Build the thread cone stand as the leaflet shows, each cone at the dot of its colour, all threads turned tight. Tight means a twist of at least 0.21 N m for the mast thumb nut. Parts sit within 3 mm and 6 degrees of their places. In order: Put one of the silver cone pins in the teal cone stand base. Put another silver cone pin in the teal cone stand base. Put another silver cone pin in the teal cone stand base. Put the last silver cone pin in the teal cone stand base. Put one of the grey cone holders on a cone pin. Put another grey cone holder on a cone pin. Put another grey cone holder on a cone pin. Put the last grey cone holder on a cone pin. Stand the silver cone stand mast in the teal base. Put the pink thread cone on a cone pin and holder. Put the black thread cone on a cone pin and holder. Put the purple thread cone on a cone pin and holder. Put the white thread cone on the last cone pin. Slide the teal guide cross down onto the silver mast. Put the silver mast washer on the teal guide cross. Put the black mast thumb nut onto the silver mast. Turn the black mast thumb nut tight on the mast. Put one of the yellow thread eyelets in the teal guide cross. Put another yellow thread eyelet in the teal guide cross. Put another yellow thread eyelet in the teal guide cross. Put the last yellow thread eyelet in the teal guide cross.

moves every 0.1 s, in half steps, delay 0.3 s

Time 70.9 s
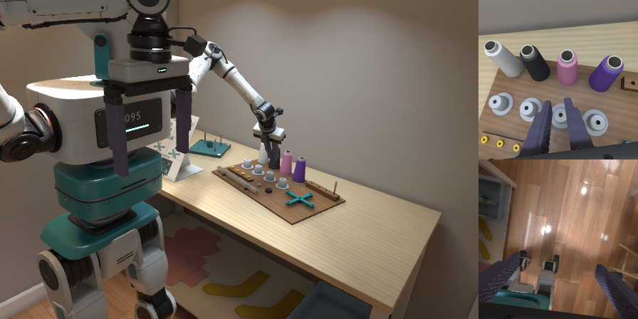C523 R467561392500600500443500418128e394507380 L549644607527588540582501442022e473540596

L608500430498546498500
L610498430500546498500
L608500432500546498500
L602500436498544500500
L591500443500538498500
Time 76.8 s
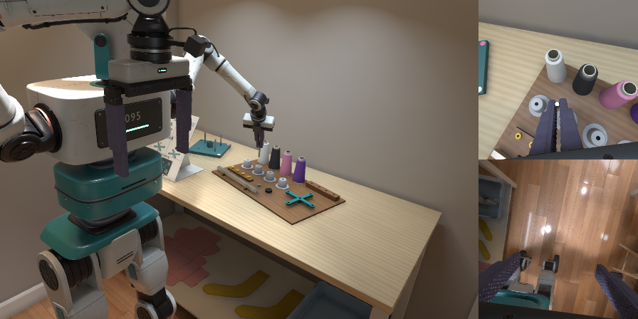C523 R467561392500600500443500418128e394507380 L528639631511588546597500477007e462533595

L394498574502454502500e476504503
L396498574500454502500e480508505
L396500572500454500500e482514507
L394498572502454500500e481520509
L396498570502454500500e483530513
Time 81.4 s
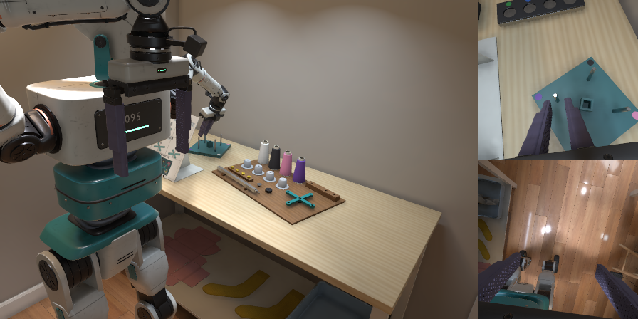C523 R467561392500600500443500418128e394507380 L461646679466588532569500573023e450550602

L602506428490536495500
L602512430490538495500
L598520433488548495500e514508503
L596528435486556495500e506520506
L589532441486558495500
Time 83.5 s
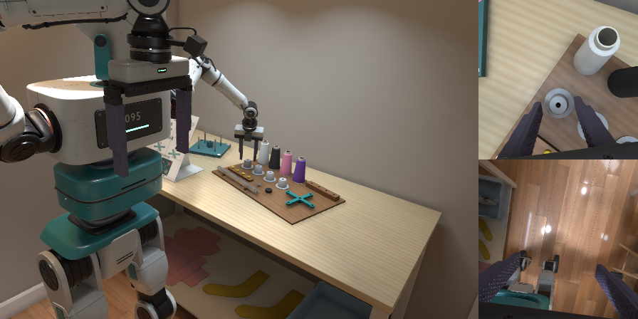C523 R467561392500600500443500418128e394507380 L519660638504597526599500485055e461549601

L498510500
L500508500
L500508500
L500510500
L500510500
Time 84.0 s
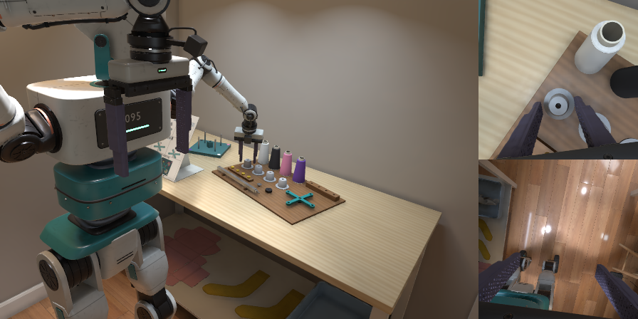C523 R467561392500600500443500418128e394507380 L519663638504597526599500485055e462550601

L500510500
Le496508502
hold
hold
L500500500500500500460
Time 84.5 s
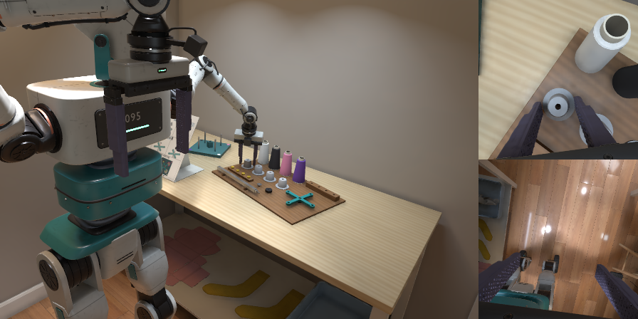C523 R467561392500600500443500418128e394507380 L519666638504597526599500485055e463551601

L500500500500500500460
L500500500500500500460
L500500500500500500460
L500500500500500500490
L500500500500500500490
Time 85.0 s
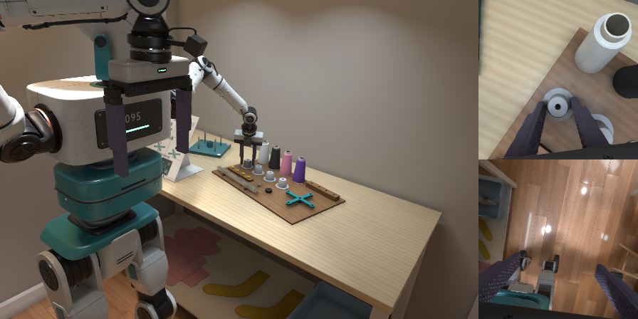C523 R467561392500600500443500418128e394507380 L519666638504597526599500485035e463552602

L500500500500500500490
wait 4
L500474500
L500446504
L503430522498506500500
L508426544498514500500
L512432565500518500500
L516442575500520500500
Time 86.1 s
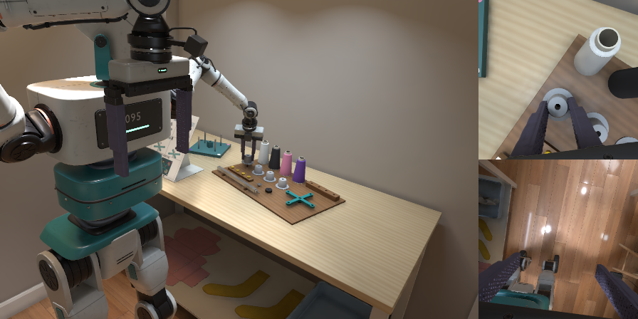C523 R467561392500600500443500418128e394507380 L519658639504597526599500484035e460549601

L514452569500518498500
L511462557502514498500
L506478532502508500500
hold
hold
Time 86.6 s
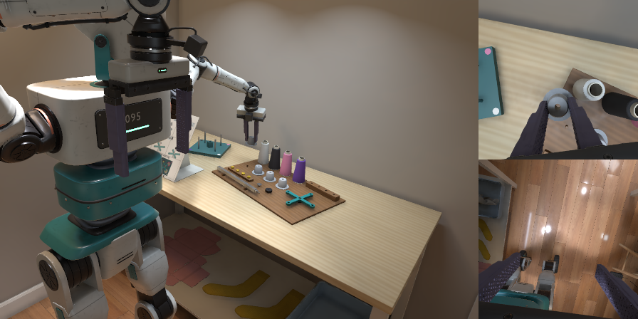C523 R468561392500600500443500418128e394507380 L522641657509597524595499468035e457550602

hold
hold
B494500499
B482500497
B470500495
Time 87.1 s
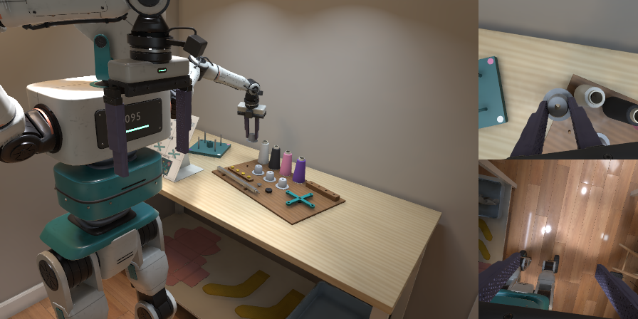C523 R467561392500600500443500418128e394507380 L523640660509597524594500466035e459551602

B459500494
B451500493
B444501491
B440501490
B438501490
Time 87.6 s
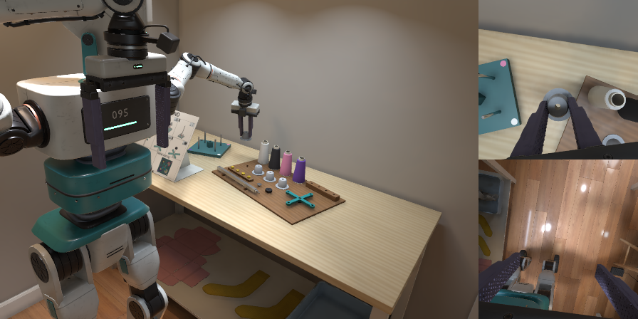C523 R454561400500600500441500419128e383507387 L513640666509597524594500465035e450551608

B438500491
B441500491
B447500492
B455501493
B465501494
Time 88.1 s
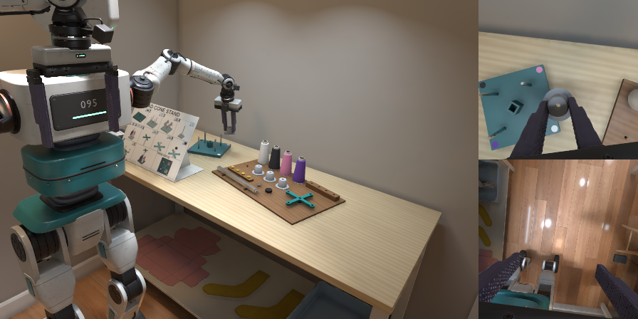C523 R423561418500600500439500421128e352507408 L492640682510597523592500461035e428551626

B476500496
B487500498
hold
hold
L502500500
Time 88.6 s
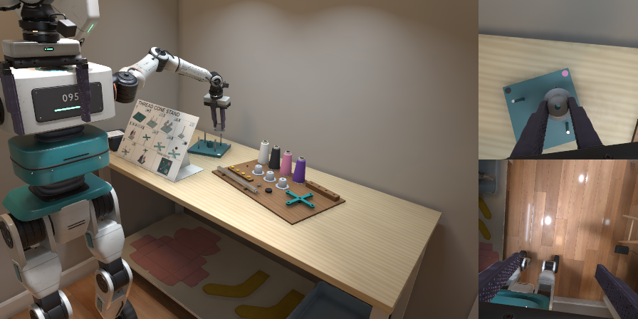C523 R405561430500600500437500423128e332507423 L480640692511597523591499459035e412551639

hold
hold
hold
hold
L508506522504500498500
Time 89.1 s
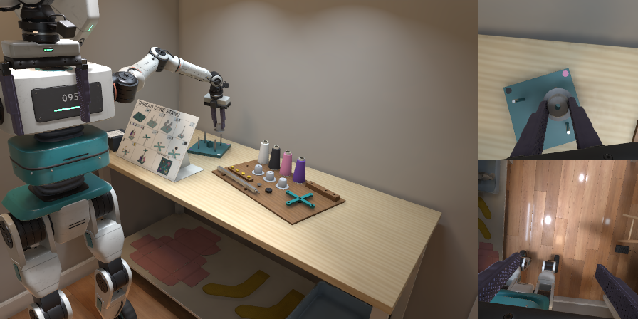C523 R405561430500600500437500423128e331507423 L480640692511597523591500459035e412551640

L515514542508498498500
L513528534
L508534520504500500500
L502522508
L500506502
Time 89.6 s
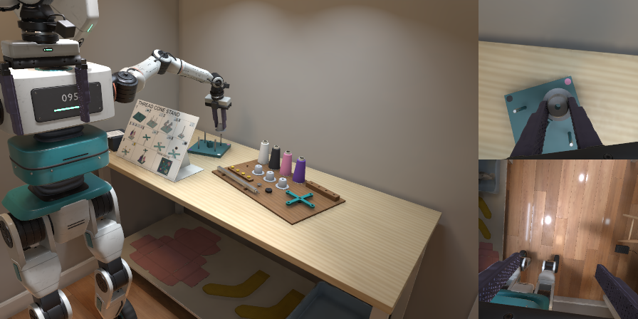C523 R405561430500600500437500423128e331507423 L482642698512596526592500460035e415554640

hold
hold
hold
L500504500502500498500
L500508500504500496500
L500508502
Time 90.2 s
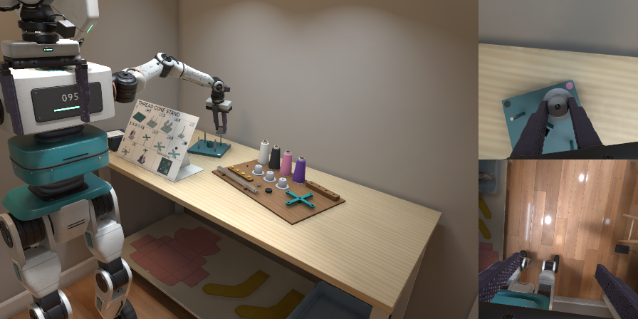C523 R405561430500600500437500423128e331507423 L483646700512595527592500460035e418557640

L500508500
L500510498
L500510500
hold
hold
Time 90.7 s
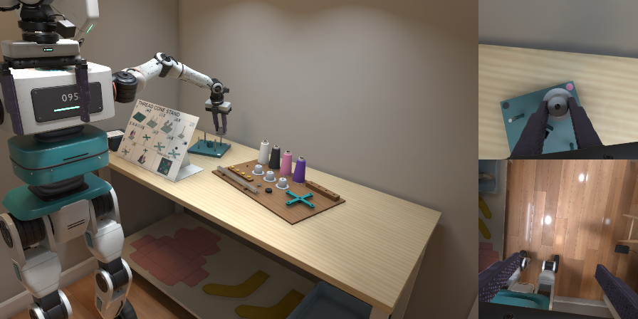C523 R405561430500600500437500423128e331507423 L483648700513595529592499460035e417557640

L500500500
hold
L500502500
L500516500
L500532500
L500538500
L500540500
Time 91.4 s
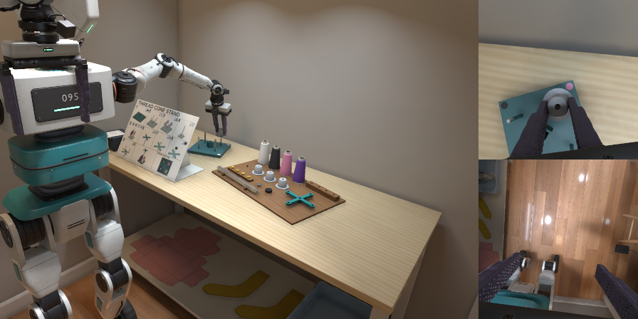C523 R405561430500600500437500423128e331507423 L483649700513595529592499460035e417557640

L502540502
L502538502
L500528502
L500520502502500500500
L500512502
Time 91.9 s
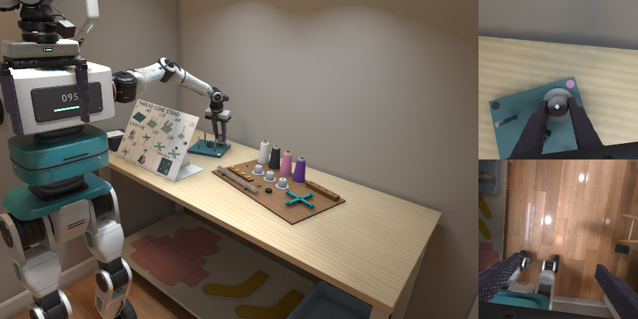C523 R405561430500600500437500423128e331507423 L483659699513595528592499460035e420563639

hold
hold
L500502500
hold
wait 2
L500500500
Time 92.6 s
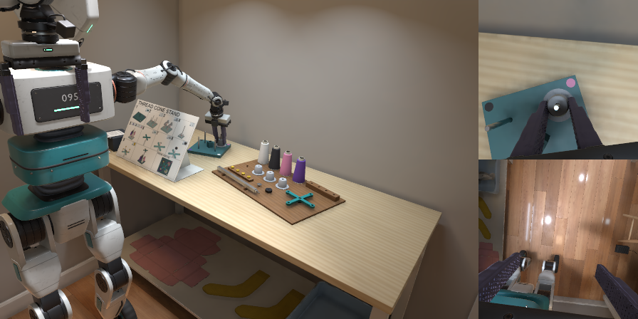C523 R405561430500600500437500423128e331507423 L483664699513595529592500460035e422565639

hold
hold
hold
L500500500500500500520
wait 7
L500474500
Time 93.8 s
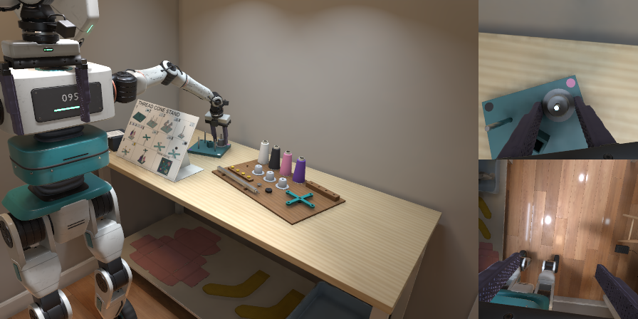C523 R405561430500600500437500423128e331507423 L483664699513595529592500460055e422565639

L502446498
L506422490500502500500
L515416474500506500500
L539452439502512498500
L560494409504518498500e506476494
L570514395504520498500
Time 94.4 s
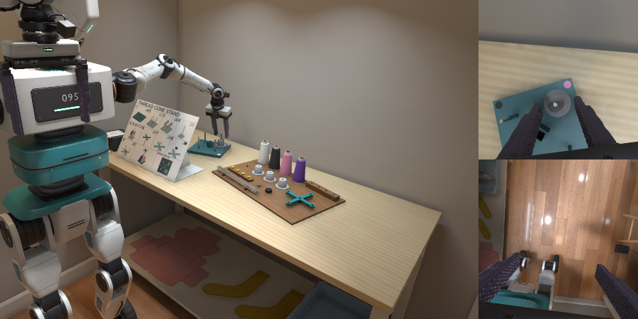C523 R405561430500600500437500423128e331507423 L484650698514595529591500459055e419558639

L570516393502520498500
L566516393502522498500
L568514393502522496500e534506489
L568514393502522496500e536514489
L568514393504522498500e542522487
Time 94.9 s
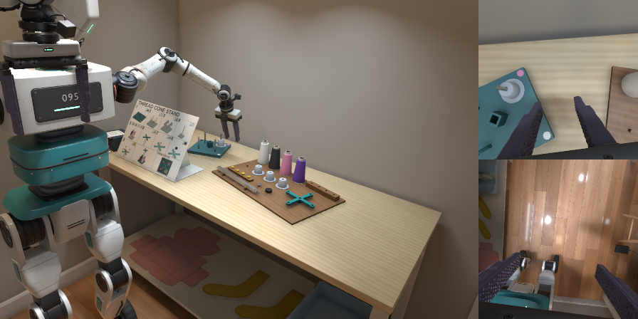C523 R405561430500600500437500423128e331507423 L501649672520593529582500443055e422551637

L568514393504520498500e548528483
L568512395502520496500
L562512401502520496500
L556514409504518498500
L541520435502514498500
